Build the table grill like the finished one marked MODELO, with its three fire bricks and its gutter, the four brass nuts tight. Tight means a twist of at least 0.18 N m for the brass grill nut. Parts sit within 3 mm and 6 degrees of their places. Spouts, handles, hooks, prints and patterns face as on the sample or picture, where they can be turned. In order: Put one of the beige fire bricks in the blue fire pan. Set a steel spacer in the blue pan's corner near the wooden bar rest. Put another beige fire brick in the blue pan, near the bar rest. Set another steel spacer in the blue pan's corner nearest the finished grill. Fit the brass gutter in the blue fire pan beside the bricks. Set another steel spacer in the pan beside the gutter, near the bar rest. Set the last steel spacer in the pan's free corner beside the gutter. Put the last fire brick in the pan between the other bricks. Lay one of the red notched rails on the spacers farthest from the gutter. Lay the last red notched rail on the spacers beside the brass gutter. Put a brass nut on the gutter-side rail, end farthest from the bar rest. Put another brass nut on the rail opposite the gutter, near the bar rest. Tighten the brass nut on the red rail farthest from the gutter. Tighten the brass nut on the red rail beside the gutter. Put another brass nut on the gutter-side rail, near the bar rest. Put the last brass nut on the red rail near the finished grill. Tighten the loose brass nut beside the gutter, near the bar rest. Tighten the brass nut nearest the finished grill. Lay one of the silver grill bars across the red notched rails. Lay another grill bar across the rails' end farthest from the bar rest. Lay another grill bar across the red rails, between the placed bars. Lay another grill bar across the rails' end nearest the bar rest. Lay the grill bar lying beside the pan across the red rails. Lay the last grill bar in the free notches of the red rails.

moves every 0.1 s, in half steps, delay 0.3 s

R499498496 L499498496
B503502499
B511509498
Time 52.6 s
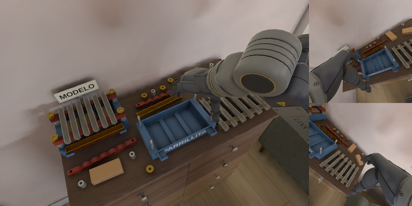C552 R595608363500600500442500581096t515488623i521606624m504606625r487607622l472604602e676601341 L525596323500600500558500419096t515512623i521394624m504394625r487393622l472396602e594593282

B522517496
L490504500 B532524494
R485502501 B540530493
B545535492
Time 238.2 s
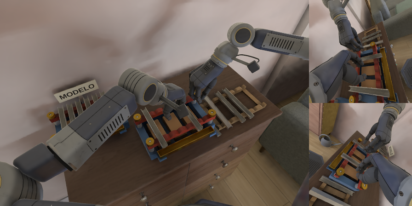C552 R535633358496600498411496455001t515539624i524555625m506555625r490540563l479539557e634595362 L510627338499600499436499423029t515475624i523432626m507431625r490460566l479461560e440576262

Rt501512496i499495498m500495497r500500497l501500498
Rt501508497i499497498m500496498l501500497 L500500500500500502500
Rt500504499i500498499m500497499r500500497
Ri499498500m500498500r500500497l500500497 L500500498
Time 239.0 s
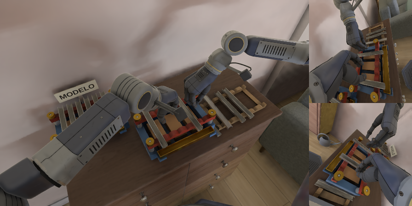C552 R531638356496600498410496456000t515543624i524552625m507552625r490540562l479539556e631597363 L505625334500600499447499415029t515475624i523432626m507431625r490460566l479461560e438574255

R590502511t500483500i500516500m500516500e571502456
R596528511500502498500r500500502l500500502
R590548509501504496500r500499502
R566568506
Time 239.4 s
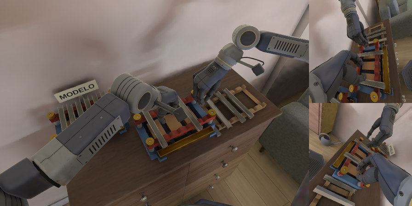C552 R541634357497600499410497457013t515533624i524561626m507561625r490541564l479539557e638597360 L505625334500600499446499416029t515475624i523432626m507431625r490460566l479461560e438574255

R540586505501502496500l500500501e521532461
R518580502
R504560499501502496500
R498534498
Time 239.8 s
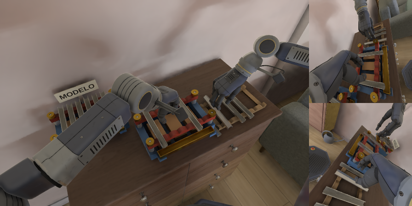C552 R559647359498600499409498459029t515525624i524569625m507569625r490540566l479539559e652602346 L505625334500600499446499416029t515475624i523432626m507431625r490460566l479461560e438574255

hold
hold
hold
hold
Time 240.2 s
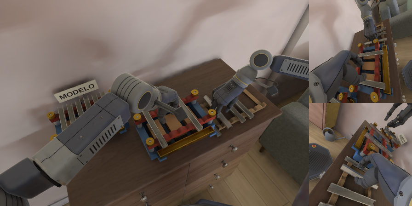C552 R560659360500600499408500460030t515525624i524569625m507569625r490540566l478539559e652607342 L505625334500600499446499416029t515475624i523432626m507431625r490460566l479461560e438574255

R502498498
hold
hold
R501508496
R500516498502500502500
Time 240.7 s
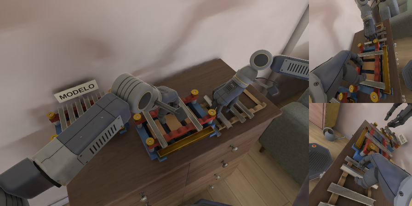C552 R560658360500600499408500460030t515525624i524569625m507569625r490540566l478539559e652607342 L505625334500600499446499416029t515475624i523432626m507431625r490460566l479461560e438574255

R500520498
R500520498
R500516498
R500512498
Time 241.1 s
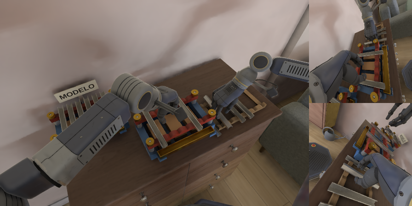C552 R560661360499600500408500460030t515525624i524569625m507569625r490540566l478539559e652609341 L505625334500600499446499416029t515475624i523432626m507431625r490460566l479461560e438574255

R500508498
hold
hold
hold
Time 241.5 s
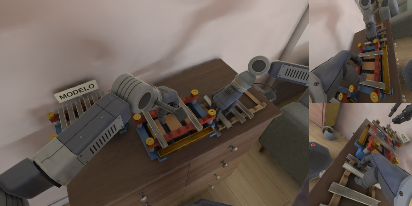C552 R560664360499600500408499460030t515525624i524569625m507569625r490540566l478539559e652611340 L505625334500600499446499416029t515475624i523432626m507431625r490460566l479461560e438574255

Rt500505500i500495500m500495500 L501492504507504495500
R500500498 L502484509514510491500
Ri500495500m500495500 L502482511517510489500
Rt500504500i500495500m500495500 L502484511517510487500
Rt500504500i500495500m500495500 L504484511517512487500
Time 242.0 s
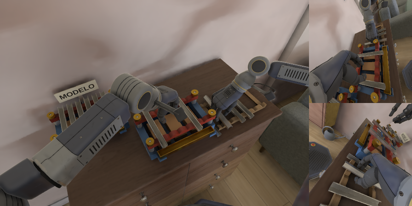C552 R560665360499600500408499460028t515525624i524568625m507568625r490540566l478539559e652611340 L505625335501600501445502416029t515475624i523432626m507431625r490460566l479461560e438575254

Rt500501500i500495500m500495500 L503484513517512487500
Rt500504499i499498499m500498499 L503484513517510487500
R500500498t501512496i499496498m499496497r500500498l501501498 L503486513515510487500
Rt502520493i498493497m499493496r500500497 L504484511515510487500
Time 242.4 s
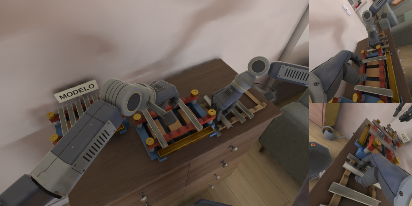C552 R560665360499600500408499460018t515530625i524562626m507562626r490540566l478539559e652611340 L506621338511598514439517422029t515475624i523432626m507431625r490460566l479461560e438584250

R500496498t502520493i499492497m499492496l501501497 L502484511515510487500e509536496
R500472498499500506500i499490497m500491496r500500497e506490501 L501486513515512487500
R500448498495500513500t502518494r500500497l500500498e511488496 L503486513513512486500
R498446500491500521500l500500498 L504486511513512486500
